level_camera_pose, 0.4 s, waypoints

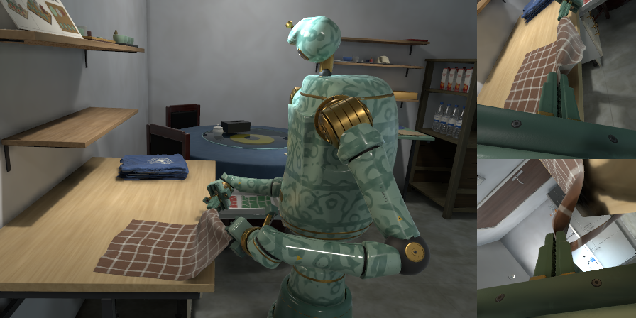R -75 519 1227, -26 14 -96, 43 90 1, 2. L 9 448 890, -37 31 87, 67 74 2, 2. Base. Camera 1397, 1 26 97, 100 -5 0
R481630557474514404543590501002 L502612473463531587567574502002 B500500500

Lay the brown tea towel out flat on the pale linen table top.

R481630557474514404543590501020 L503614473462530587567574503000
